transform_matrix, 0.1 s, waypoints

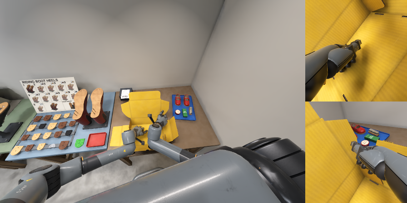R 477 -163 108, 66 19 -73, 10 -98 -17, 0, tips 67 95 80, 27 81 105, 6 85 111, -16 78 105. L 414 -1 8, -12 9 -99, -84 53 15, 0, tips 67 -95 79, 27 -81 105, 6 -83 110, -16 -79 105. Base. Head -17 52. Camera 116 -21 805, 60 -18 -78, -30 -95 0
right matrix: 0.745 0.104 0.659 0.477 -0.035 -0.980 0.194 -0.163 0.666 -0.167 -0.727 0.108; gripper: 0.000; thumb: 0.067 0.095 0.080; index: 0.027 0.081 0.105; middle: 0.006 0.085 0.111; ring: -0.016 0.078 0.105
left matrix: -0.534 -0.837 -0.120 0.414 -0.845 0.527 0.089 -0.001 -0.011 0.149 -0.989 0.008; gripper: 0.000; thumb: 0.067 -0.095 0.079; index: 0.027 -0.081 0.105; middle: 0.006 -0.083 0.110; ring: -0.016 -0.079 0.105
base: 0.000 0.000 0.000
head: -0.301 0.902

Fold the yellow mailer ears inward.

right matrix: 0.724 0.147 0.674 0.453 -0.001 -0.977 0.214 -0.155 0.689 -0.156 -0.707 0.088; index: 0.028 0.081 0.104; middle: 0.006 0.085 0.112; ring: -0.016 0.080 0.106
left matrix: -0.537 -0.828 -0.163 0.412 -0.844 0.526 0.107 0.001 -0.003 0.195 -0.981 -0.005; thumb: 0.066 -0.096 0.079; index: 0.028 -0.081 0.105; middle: 0.006 -0.102 0.115; ring: -0.016 -0.079 0.106
base: 0.000 0.000 -0.001
head: -0.298 0.900
